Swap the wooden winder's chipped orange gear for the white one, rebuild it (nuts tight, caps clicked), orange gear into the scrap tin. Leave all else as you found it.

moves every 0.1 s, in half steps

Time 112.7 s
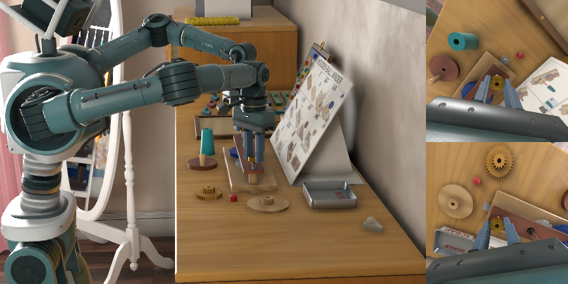C516 R527635677500600500438500578029e486573615 L524635747500600500587500549029e461568788

R500504500 L500504500
R500510500 L500510500
R500514500 L500514500
R500516500 L500514500
R500512500500506500500 L500512500500506500500
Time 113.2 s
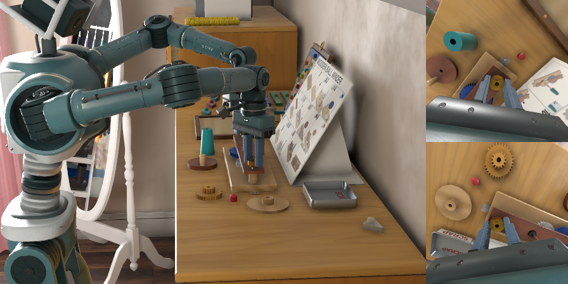C516 R527637677499600500438500579029e486574615 L524637747500600500588500548029e461569788

R502506499501544497500 L500506500500544500500
R502506499501586497500 L500504500500584500500
R502506499499606498500e496486505 L500504500499604503500
R502506499499610498500 L498504501501608502500
R502506499501610497500 L498504501500608500500
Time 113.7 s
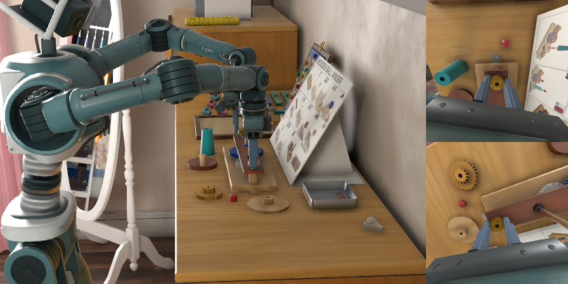C516 R527637677500600500506500600029e485572616 L524638747501600500598499479029e462572789

R502506499501608497500 L498504501499608503500
R502506499501610497500e497484507 L498504501499608503500
R502506499501610497500 L498504501501608502500
R501506497501610497500 L498504501501608502500
R502506496501610497500e495484508 L498504501501608502500e501506502
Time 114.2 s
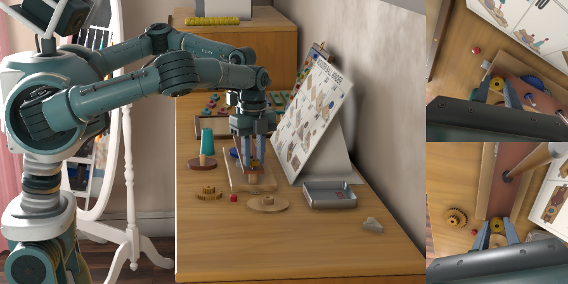C516 R527638677500600500592500538029e484568617 L524638747501600500525499403029e462575790

R501506497502610499500 L498504501501608502500
R501506497501610497500 L498504501501608502500
R502506496501610497500e493480511 L498504501501608502500
R502506496501608497500 L498504501502608503500
R502506496499610498500 L498504501502608503500
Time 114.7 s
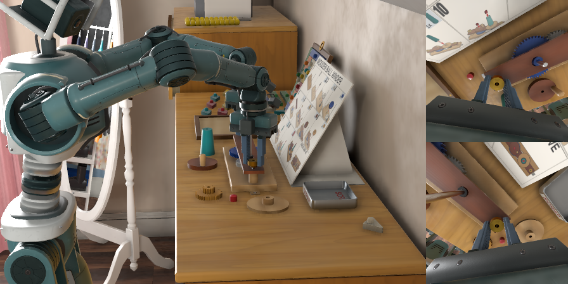C516 R527638677499600501581501442029e483563620 L524638747500600500431500428029e462578791

R502506496499610498500 L498504501501608502500e499506503
R501506497499610498500e496490505 L498504501501606502500
R501506497499610498500 L498504501501608502500
R501506497499608498500e500502500 L499504503501608502500
R501506497498608497500 L499504503501608502500
